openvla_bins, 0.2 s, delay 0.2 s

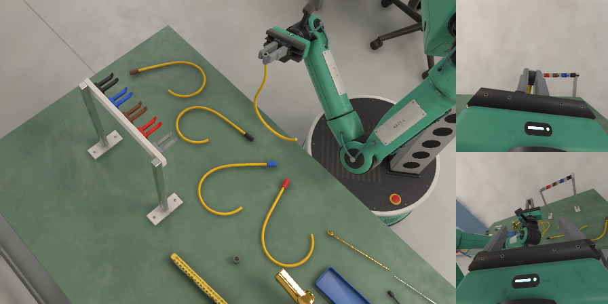R 232 -501 1333, -49 82 -31, -84 -34 43, 110. L 97 -240 1244, -59 45 -66, -79 -47 39, 15. Camera 2167, 5 -43 -90

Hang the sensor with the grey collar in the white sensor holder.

128 128 128 128 128 128 255 128 128 128 127 127 128 0
